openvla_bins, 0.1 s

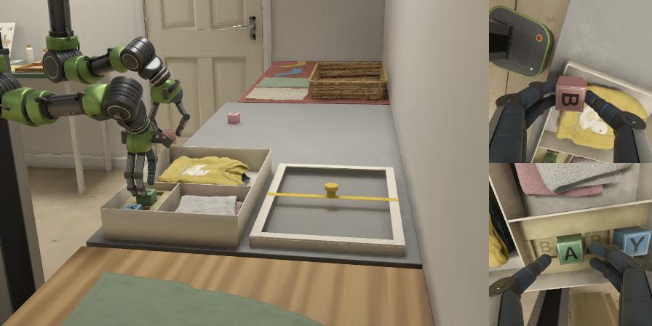R -237 51 1353, 2 95 32, -24 32 -92, 53, tips 0 -36 145, 12 34 146, -12 34 147. L -216 -90 1633, 3 95 32, 100 -5 6, 33, tips 0 25 145, 12 -25 147, -12 -25 146. Base. Camera 560, -3 -95 -32

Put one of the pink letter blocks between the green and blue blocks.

130 125 121 128 130 129 108 128 128 128 128 129 128 128 128 128 128 128 128 128 128 128 36 128 128 128 128 128 128 128 128 128 128 128 128
